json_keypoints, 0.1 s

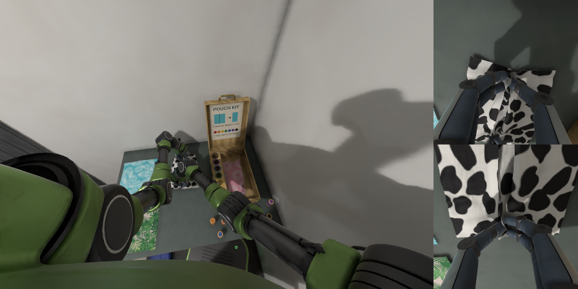R 384 300 17, 1 -1 -100, 35 -93 1, 0, tips 0 -9 145, 12 6 145, -12 6 145. L 565 356 18, 0 1 -100, 36 -93 -1, 0, tips 0 9 145, 12 -6 145, -12 -6 145. Base. Camera 105 18 918, 56 12 -82, 22 -98 0
{"right": {"points": [382.8, 300.7, 137.2, 380.2, 309.0, 17.1, 387.3, 290.3, 17.3], "thumb": [0.0, -8.8, 144.9], "index": [11.5, 6.0, 145.0], "middle": [-11.5, 5.9, 145.3]}, "left": {"points": [565.2, 354.5, 137.5, 568.2, 346.5, 17.4, 561.0, 365.1, 17.6], "thumb": [0.0, 9.1, 145.2], "index": [11.5, -5.9, 144.5], "middle": [-11.5, -6.4, 145.2]}, "base": [0.0, 0.0, 0.000]}

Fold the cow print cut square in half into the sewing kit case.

{"right": {"points": [383.2, 300.3, 144.6, 380.6, 308.6, 24.5, 387.9, 289.6, 24.8], "thumb": [0.0, -6.0, 143.8], "index": [11.5, 4.3, 144.3], "middle": [-11.5, 4.1, 144.5]}, "left": {"points": [564.6, 354.4, 144.9, 567.4, 346.5, 24.7, 560.2, 365.2, 25.0], "thumb": [0.0, 5.9, 144.1], "index": [11.5, -4.0, 143.7], "middle": [-11.5, -4.8, 144.2]}}
